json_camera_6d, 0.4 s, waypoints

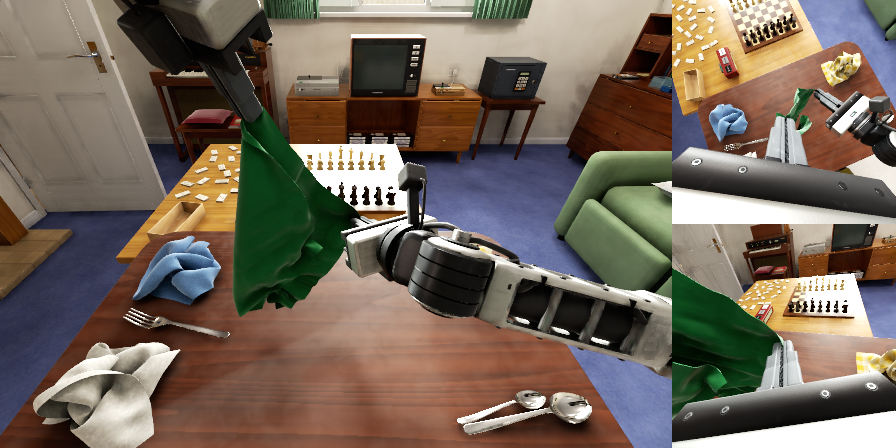R 38 2 473, -31 -22 92, 93 -25 26, 2. L -92 -121 313, 18 39 90, 82 45 -35, 2. Base. Head 0 37. Camera 1284, 0 -80 -60
{"right": {"position": [0.038, 0.002, 0.473], "rotation": [-0.169, -0.944, -0.284, 0.935, -0.245, 0.258], "gripper": 0.002}, "left": {"position": [-0.092, -0.121, 0.313], "rotation": [0.548, -0.802, 0.239, 0.818, 0.453, -0.354], "gripper": 0.002}, "base": [0.000, 0.000, 0.000], "head": [0.000, 0.648]}

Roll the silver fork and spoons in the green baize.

{"right": {"position": [0.075, -0.041, 0.467], "rotation": [-0.377, -0.920, -0.107, 0.879, -0.392, 0.273], "gripper": 0.003}, "left": {"position": [-0.107, -0.113, 0.345], "rotation": [0.564, -0.788, 0.248, 0.807, 0.461, -0.368], "gripper": 0.004}, "base": [0.000, 0.000, 0.000], "head": [0.000, 0.650]}
